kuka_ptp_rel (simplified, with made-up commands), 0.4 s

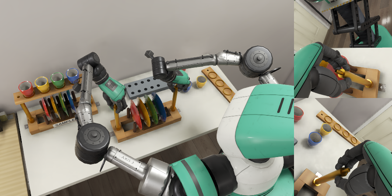R joints 121 -3 -107 74 101 -114 151, 478 18 1029, 0 0 -100, 13 -99 0, 9, tips 15 34 124, 25 59 125, 6 58 125, -10 41 58, -21 40 52. L joints 118 48 -111 70 137 -108 -117, 481 288 1027, 0 0 -100, 78 62 0, 11, tips 16 -35 124, 24 -62 125, 6 -61 125, -10 -41 57, -22 -41 53. Torso joints 237. Base. Camera -158 435 1946, 55 -25 -80, -39 -92 2

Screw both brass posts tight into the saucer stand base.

R: PTP_REL {A1 1.82, A2 2.28, A3 -0.13, A4 5.53, A5 -2.67, A6 3.53, A7 -6.24}
R: GRIP(8.6)
R: SET_thumb({thumb_x -0.8, thumb_y -10.5, thumb_z 3.4})
R: SET_index({index_x 1.4, index_y 8.2, index_z 2.5})
R: SET_middle({middle_x -0.2, middle_y 5.9, middle_z 2.4})
R: SET_ring({ring_x 0.2, ring_y -1.0, ring_z 1.0})
L: PTP_REL {A1 0.52, A2 3.17, A3 0.30, A4 2.39, A5 1.35, A6 4.52, A7 8.12}
L: GRIP(11.2)
L: SET_thumb({thumb_x 0.3, thumb_y 7.7, thumb_z 2.3})
L: SET_index({index_x 0.6, index_y -5.4, index_z 1.2})
L: SET_middle({middle_x 0.8, middle_y -3.3, middle_z 1.3})
L: SET_ring({ring_x 0.9, ring_y 0.9, ring_z 1.0})
L: SET_little({little_x -0.5, little_y 0.1, little_z -0.8})
